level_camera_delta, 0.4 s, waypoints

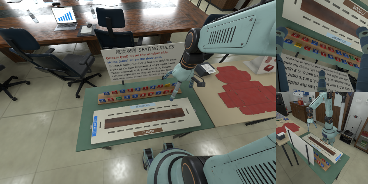R 202 432 317, 0 100 0, -100 0 -7, 142, tips 0 -82 147, 71 41 147, -71 41 147. Base. Camera 719, 0 84 55, 100 0 0

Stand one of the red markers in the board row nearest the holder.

R497499498500500500500 B467552500
